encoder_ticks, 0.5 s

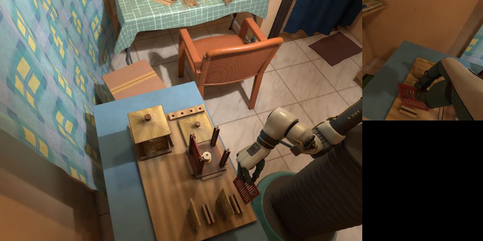R joints 26 -1 117 15 -101 24, 519 -155 306, 6 43 -90, 99 -12 1, 1, tips 15 37 125, 25 52 126, 7 53 126, -10 42 57, -22 41 52. Torso joints 431. Base. Camera 844 -23 1100, -23 -47 -85, -91 42 1
2348,2040,3383,2224,897,2325,1,15,37,125,25,52,126,7,53,126,-10,42,57,-22,41,52,431,0,0,2048

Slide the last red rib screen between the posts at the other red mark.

2418,2345,3428,2539,863,2502,0,16,47,122,23,48,124,6,49,124,-10,42,58,-21,41,52,431,0,0,2048
